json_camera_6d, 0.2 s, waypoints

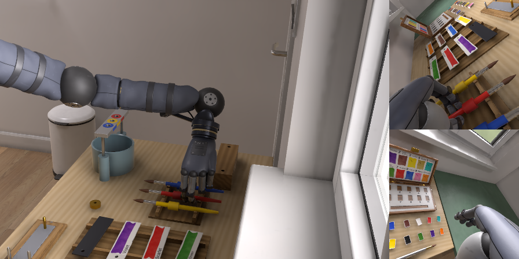R -425 136 590, -4 90 42, 58 37 -73, 96, tips 15 -12 123, 21 106 124, 4 106 125, -13 107 122, -28 104 102. L -10 154 1131, -5 91 42, 20 -40 89, 8, tips 15 -34 124, 24 -57 126, 7 -57 126, -10 -40 67, -22 -39 60. Base. Camera 1411, 4 -90 -42
{"right": {"position": [-0.425, 0.136, 0.590], "rotation": [0.815, -0.212, 0.539, 0.577, 0.370, -0.728], "gripper": 0.096, "thumb": [0.015, -0.012, 0.123], "index": [0.021, 0.106, 0.124], "middle": [0.004, 0.106, 0.125], "ring": [-0.013, 0.107, 0.122], "little": [-0.028, 0.104, 0.102]}, "left": {"position": [-0.010, 0.154, 1.131], "rotation": [-0.979, -0.126, 0.161, 0.199, -0.405, 0.892], "gripper": 0.008, "thumb": [0.015, -0.034, 0.124], "index": [0.024, -0.057, 0.126], "middle": [0.007, -0.057, 0.126], "ring": [-0.010, -0.040, 0.067], "little": [-0.022, -0.039, 0.060]}, "base": [0.000, 0.000, 0.000]}

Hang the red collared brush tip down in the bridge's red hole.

{"right": {"position": [-0.425, 0.136, 0.590], "rotation": [0.815, -0.212, 0.539, 0.577, 0.370, -0.728], "gripper": 0.096, "thumb": [0.015, -0.012, 0.123], "index": [0.021, 0.106, 0.124], "middle": [0.004, 0.106, 0.125], "ring": [-0.013, 0.107, 0.122], "little": [-0.028, 0.104, 0.102]}, "left": {"position": [-0.010, 0.154, 1.131], "rotation": [-0.979, -0.125, 0.161, 0.199, -0.405, 0.892], "gripper": 0.006, "thumb": [0.015, -0.034, 0.124], "index": [0.024, -0.054, 0.125], "middle": [0.006, -0.056, 0.125], "ring": [-0.010, -0.041, 0.066], "little": [-0.021, -0.039, 0.060]}, "base": [0.000, 0.000, 0.000]}
